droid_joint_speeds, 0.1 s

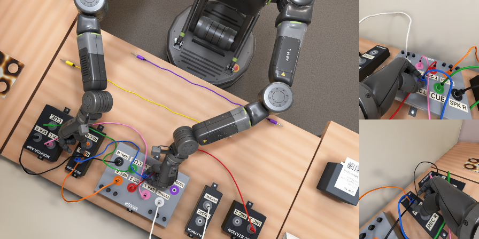R joints 104 23 -100 58 -133 59 -47, 805 -210 106, 63 32 -71, 42 -91 -3, 16, tips 15 25 124, 15 68 125, 7 43 74, -10 40 66, -21 39 59. L joints 98 17 -93 59 50 -46 110, 779 51 69, 37 -56 -74, -83 -56 1, 0, tips 16 -34 125, 16 -54 126, 7 -45 63, -10 -42 56, -22 -42 51. Torso joints 173. Base. Camera 659 100 1150, -10 -4 -99, -44 90 1

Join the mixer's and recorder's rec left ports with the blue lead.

[-0.07, 0.13, 0.06, -0.14, 0.25, -0.62, -0.74, 0.75, 0.000, 0.000, 0.000, 0.000, 0.000, 0.000, 0.000, 0.000, 0.000, 0.000, 0.000, 0.000, 0.000, 0.000, 0.000, 0.00, 0.00, 0.00, 0.00, 0.00, 0.00, 0.00, 1.00, 0.000, 0.000, 0.000, 0.000, 0.000, 0.000, 0.000, 0.000, 0.000, 0.000, 0.000, 0.000, 0.000, 0.000, 0.000, 0.000, 0.000, 0.000, 0.00]
